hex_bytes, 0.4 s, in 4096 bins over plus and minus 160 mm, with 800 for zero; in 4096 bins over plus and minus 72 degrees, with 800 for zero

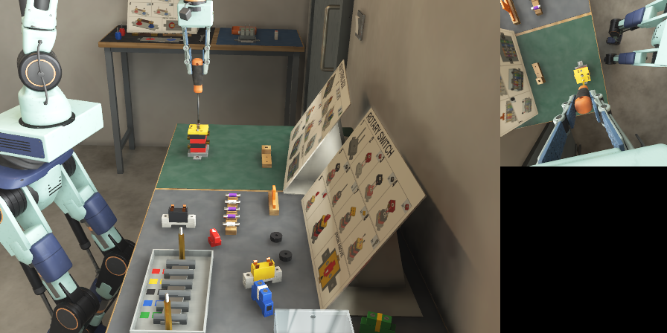R -144 413 1469, 1 100 3, -100 1 -2, 31. Base. Camera 681, 1 45 89, 100 -2 0

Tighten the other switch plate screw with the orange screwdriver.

7FD8057E180280084ED74800800800
